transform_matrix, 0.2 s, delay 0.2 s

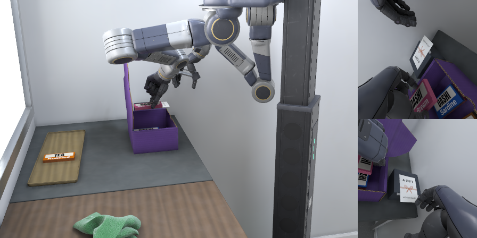R 378 -149 165, 0 -1 -100, 100 10 0, 60, tips 15 9 125, 21 84 126, 4 85 125, -12 85 122, -27 87 109. L 426 39 134, 36 28 -89, -60 80 1, 30, tips 15 -16 124, 15 -77 125, 6 -45 63, -10 -42 56, -22 -41 51. Base. Camera -400 1463 610, 43 -85 -31, -90 -44 -3
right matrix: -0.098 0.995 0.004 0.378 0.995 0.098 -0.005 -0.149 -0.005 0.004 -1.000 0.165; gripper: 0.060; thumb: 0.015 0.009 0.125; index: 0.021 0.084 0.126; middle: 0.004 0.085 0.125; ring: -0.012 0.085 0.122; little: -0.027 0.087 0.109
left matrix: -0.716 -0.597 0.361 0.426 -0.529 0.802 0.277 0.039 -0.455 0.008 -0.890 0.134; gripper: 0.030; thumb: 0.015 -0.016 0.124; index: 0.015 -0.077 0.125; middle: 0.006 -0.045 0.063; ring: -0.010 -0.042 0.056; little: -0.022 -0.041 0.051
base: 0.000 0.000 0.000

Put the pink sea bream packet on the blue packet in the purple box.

right matrix: -0.098 0.995 0.004 0.378 0.995 0.098 -0.005 -0.148 -0.006 0.004 -1.000 0.165; thumb: 0.015 0.009 0.124; middle: 0.004 0.084 0.125; little: -0.028 0.087 0.109
left matrix: -0.710 -0.601 0.366 0.439 -0.531 0.799 0.280 0.045 -0.461 0.004 -0.887 0.056; gripper: 0.015; thumb: 0.015 -0.028 0.122; index: 0.016 -0.066 0.123; middle: 0.006 -0.044 0.063; ring: -0.010 -0.042 0.057; little: -0.021 -0.041 0.052
